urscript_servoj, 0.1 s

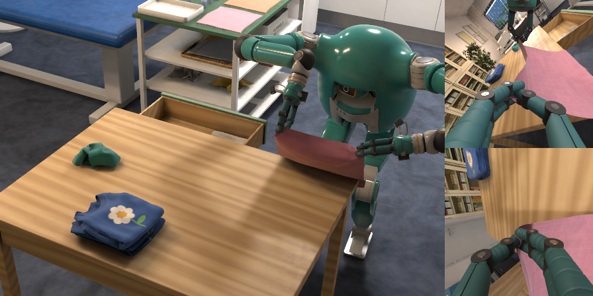R joints 132 56 -70 93 -116 83 66, 697 -92 962, 70 1 -71, -71 0 -70, 0, tips 0 -5 146, 12 2 146, -12 5 148. L joints 125 76 -91 68 -4 55 140, 699 167 959, 28 -92 -29, -71 1 -71, 0, tips 0 1 144, 12 1 145, -12 -5 148. Torso joints 272. Base. Camera 2286 463 1978, -76 -36 -55, -44 90 2
servoj([2.3047, 0.9854, -1.2285, 1.6195, -2.0305, 1.4491, 1.1569]) # right
rq_move(255) # right
set_thumb([0.000, -0.005, 0.146]) # right
set_index([0.012, 0.002, 0.146]) # right
set_middle([-0.012, 0.005, 0.148]) # right
servoj([2.1809, 1.3215, -1.5816, 1.1800, -0.0675, 0.9627, 2.4427]) # left
rq_move(255) # left
set_thumb([0.000, 0.001, 0.144]) # left
set_index([0.012, 0.001, 0.145]) # left
set_middle([-0.012, -0.005, 0.148]) # left
set_torso([0.272])
set_base([0.000, 0.000, 0.0000])

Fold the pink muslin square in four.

servoj([2.2782, 0.9620, -1.2396, 1.5618, -2.0577, 1.4038, 1.1316]) # right
rq_move(254) # right
set_thumb([0.000, 0.013, 0.137]) # right
set_index([0.012, -0.009, 0.141]) # right
set_middle([-0.012, -0.011, 0.141]) # right
servoj([2.1498, 1.2559, -1.5723, 1.0750, -0.0590, 0.9970, 2.4135]) # left
set_thumb([0.000, -0.013, 0.136]) # left
set_index([0.012, 0.011, 0.140]) # left
set_middle([-0.012, 0.011, 0.139]) # left
